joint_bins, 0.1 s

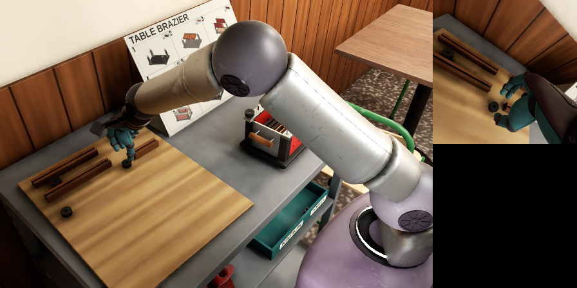R joints -37 50 -30 84 24 16 7, 673 160 66, 0 0 -100, 100 -8 0, 39, tips 15 20 124, 24 73 125, 6 74 125, -10 40 66, -21 39 60. Torso joints 680. Base. Camera -28 526 738, 54 -53 -65, -71 -71 0

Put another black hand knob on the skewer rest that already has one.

129 132 130 128 129 124 128 90 128 131 128 128 125 128 128 124 128 128 128 128 128 128 128 128 128 128 128
